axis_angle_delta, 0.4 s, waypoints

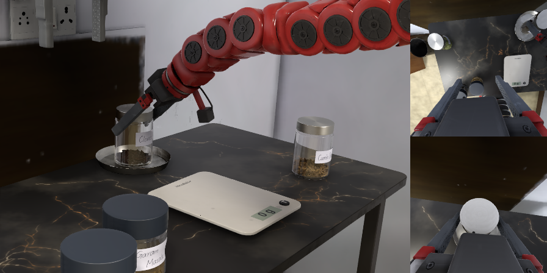R 862 -121 827, 71 5 -71, 6 -100 0, 80. L 696 173 1048, 0 0 -100, 0 -100 0, 80. Camera 39 737 1180, 57 -76 -30, -79 -61 6

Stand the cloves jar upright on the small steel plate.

right position: -5.8 -0.6 4.6; rotation: 0.01 -0.36 -0.93 0.1
left position: 0.0 -0.1 0.0; rotation: 0.50 -0.86 -0.12 0.1
